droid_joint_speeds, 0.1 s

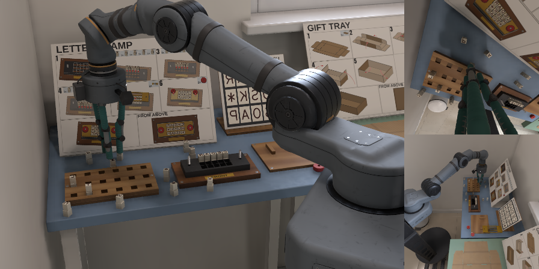R joints 22 -14 62 46 -25 85 -56, 702 -132 63, 0 0 -100, 38 -93 0, 26. Torso joints 697. Base. Camera -56 813 658, 43 -80 -43, -89 -46 -2

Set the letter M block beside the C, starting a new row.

[-0.04, 0.04, 0.09, -0.10, -0.01, 0.02, 0.00, 0.80, 0.000, 0.000, 0.000, 0.00]
